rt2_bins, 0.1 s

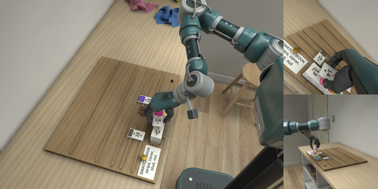R 414 -1 106, 0 0 -100, 100 7 0, 35, tips 15 22 124, 24 72 125, 7 72 125, -10 43 56, -22 42 51. Base. Camera 442 506 815, 6 -65 -75, -98 -17 7

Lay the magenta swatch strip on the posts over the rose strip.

0 128 133 125 129 126 120 202 128 128 128 128 128 128 128 128 128 128 128 128 128 128 128 128 128 128
